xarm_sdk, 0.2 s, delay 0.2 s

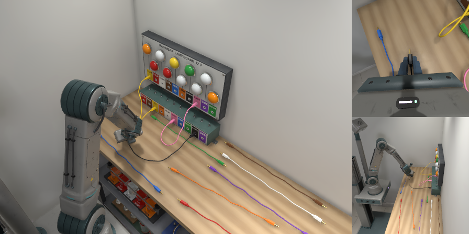R 428 265 38, 19 54 -82, 94 -33 0, 12. Base. Camera -47 -486 960, 54 50 -68, 69 -72 1
arm.set_servo_cartesian([428.1, 265.2, 37.7, -179.9, -34.8, 70.6])
arm.set_gripper_position(95)
base.move(0.0, 0.0, 0.0)

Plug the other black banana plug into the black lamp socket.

arm.set_servo_cartesian([446.3, 249.0, 137.8, -180.0, -34.9, 67.0])
arm.set_gripper_position(2)
base.move(-0.1, 0.0, 0.0)
